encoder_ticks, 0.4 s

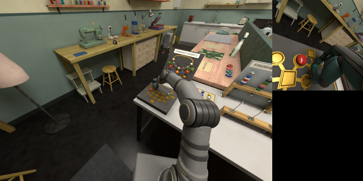R joints 2 29 11 78 9 37 -24, 625 97 36, 1 0 -100, 91 40 1, 6, tips 16 25 90, 15 49 91, 6 38 53. Torso joints 407. Base. Head 8 42. Camera 35 170 528, 73 10 -67, 14 -99 0
2074,2380,2169,2932,2155,2474,1771,6,16,25,90,15,49,91,6,38,53,407,0,0,2048,2139,2525

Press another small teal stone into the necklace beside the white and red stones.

2073,2375,2168,2929,2154,2487,1774,8,15,23,90,15,51,91,6,38,53,407,0,0,2048,2139,2525
